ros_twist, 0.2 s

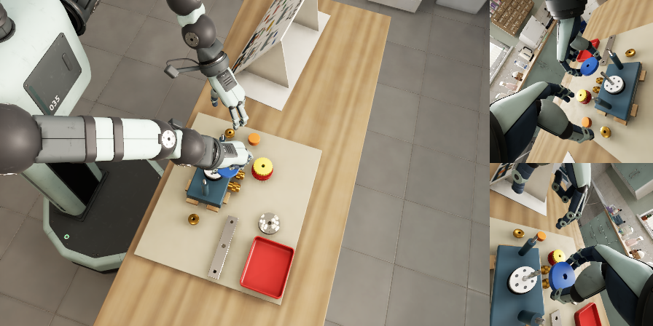R 515 -7 136, -2 0 -100, 75 66 -1, 48, tips 12 4 105, 20 65 105, 5 64 106, -9 35 47. L 468 104 162, 0 0 -100, -89 46 0, 67, tips 13 0 105, 20 -79 106, 5 -79 105, -9 -34 55. Base. Camera 624 -369 936, -9 42 -90, 95 31 5

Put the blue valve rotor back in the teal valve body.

right_twist: {linear: {x: -0.126, y: 0.036, z: 0.055}, angular: {x: 0.00, y: -0.02, z: -0.95}}
right_gripper: {position: 0.033}
right_thumb: {thumb_x: 0.000, thumb_y: 0.000, thumb_z: 0.000}
right_index: {index_x: 0.000, index_y: 0.000, index_z: 0.000}
right_middle: {middle_x: 0.000, middle_y: 0.000, middle_z: 0.000}
right_ring: {ring_x: 0.000, ring_y: 0.000, ring_z: 0.000}
left_twist: {linear: {x: 0.003, y: 0.171, z: -0.014}, angular: {x: -0.01, y: -0.01, z: -0.18}}
left_gripper: {position: 0.067}
left_thumb: {thumb_x: 0.000, thumb_y: 0.000, thumb_z: 0.000}
left_index: {index_x: 0.000, index_y: 0.000, index_z: 0.000}
left_middle: {middle_x: 0.000, middle_y: 0.000, middle_z: 0.000}
left_ring: {ring_x: 0.000, ring_y: 0.000, ring_z: 0.000}
cmd_vel: {linear: {x: 0.000, y: 0.000}, angular: {z: 0.00}}
